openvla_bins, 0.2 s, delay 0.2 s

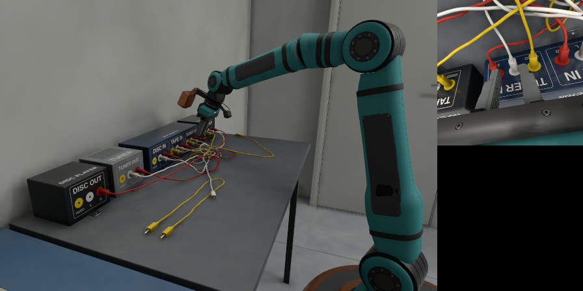R -75 -58 1229, -38 82 43, -41 27 -87, 28. Camera 1198, 1 -96 -29

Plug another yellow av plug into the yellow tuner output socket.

155 117 165 125 141 127 64
